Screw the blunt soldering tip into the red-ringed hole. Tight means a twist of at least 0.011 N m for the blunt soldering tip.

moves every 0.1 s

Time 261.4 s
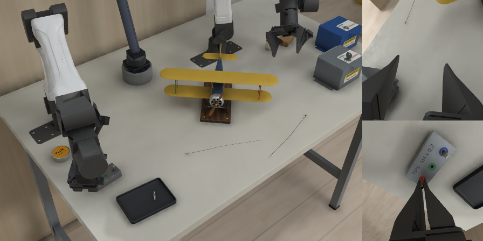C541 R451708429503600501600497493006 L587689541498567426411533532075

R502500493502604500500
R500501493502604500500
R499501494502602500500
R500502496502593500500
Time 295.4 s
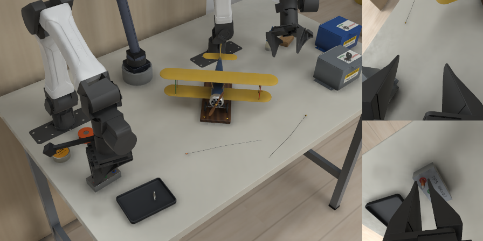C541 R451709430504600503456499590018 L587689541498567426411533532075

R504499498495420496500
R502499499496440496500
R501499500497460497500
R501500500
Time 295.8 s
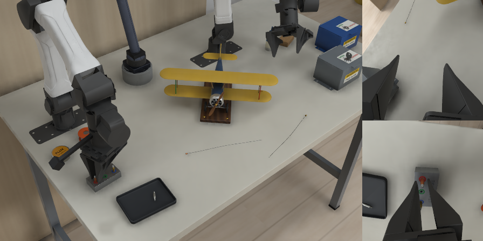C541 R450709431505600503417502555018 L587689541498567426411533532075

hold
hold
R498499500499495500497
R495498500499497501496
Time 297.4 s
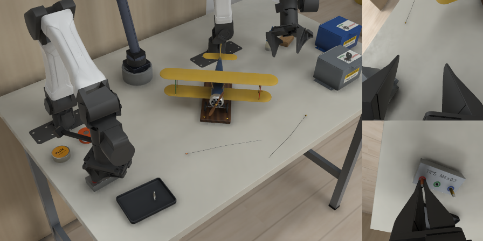C541 R450709430504600502543496590006 L587689541498567426411533532075

R511500497504602501500
R511499496504602500500
R511498495503602499500
R511497494502603498500
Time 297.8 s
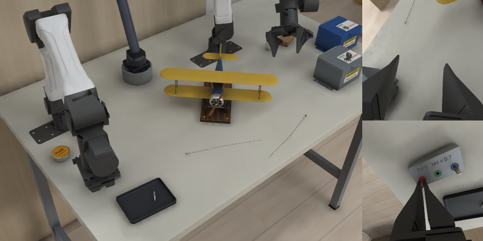C541 R450708430503600501595496531006 L587689541498567426411533532075

R510497493502603497500
R509497493502603497500
R506498493502602497500
R505498493503600497500
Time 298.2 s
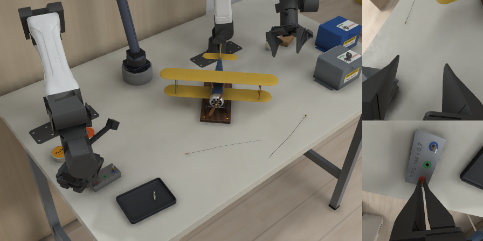C541 R450708429503600500592497461006 L587689541498567426411533532075

R504499494503593498500
R502499496503582498500
R501500498502562499500
R499500500
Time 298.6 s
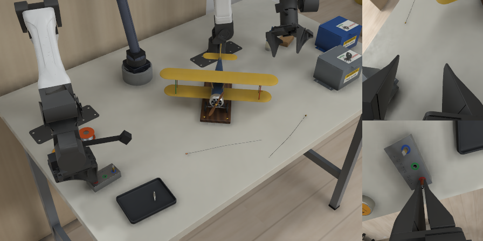C541 R450708429503600500545499411006 L587689541498567426411533532075

R498500500
hold
hold
R499500501501508499504
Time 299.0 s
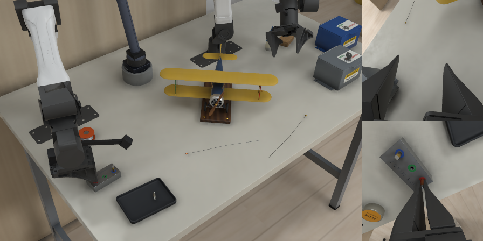C541 R450708429503600500526499404006 L587689541498567426411533532075

R500500501501510498500
R501500502502514498500
R503500503502519499500
R503500504502523499500
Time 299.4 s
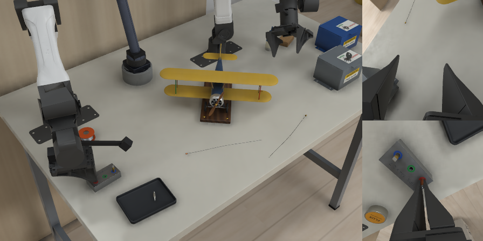C541 R450708429504600501518500402005 L587689541498567426411533532075

R503500504502526499500
R502500504502526499500
R501500504502523499500
R501500504501518499500
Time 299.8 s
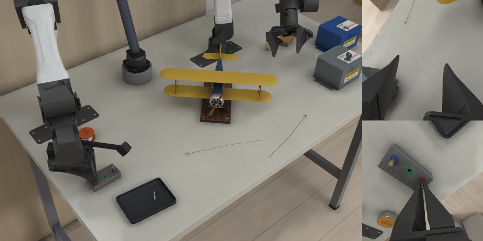C541 R450708430504600502500502400005 L587689541498567426411533532075

R501500505
hold
hold
R501500503500497500512
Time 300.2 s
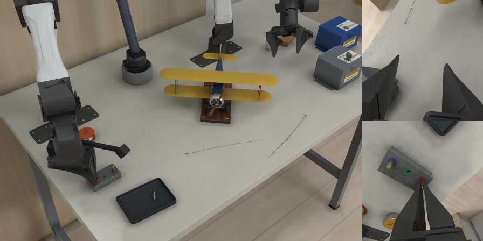C541 R450708430504600501492502400005 L587689541498567426411533532075

R500499501499488500500
R499498499498472500500
R498498498496454499500
R498498500497435499500
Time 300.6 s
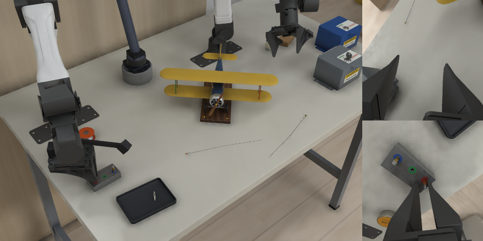C541 R450708430504600501509501400017 L587689541498567426411533532075

R498499502497421499500
R497499502497411499500
R496500503497406499500
R496501503497404499500
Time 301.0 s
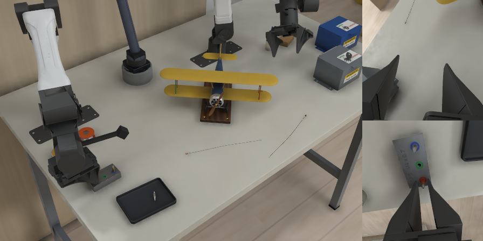C541 R450708430505600501568498427017 L587689541498567426411533532075

R496501502498405499500
R498501501498411499500
R499501500498421499500
R501500500499440499500
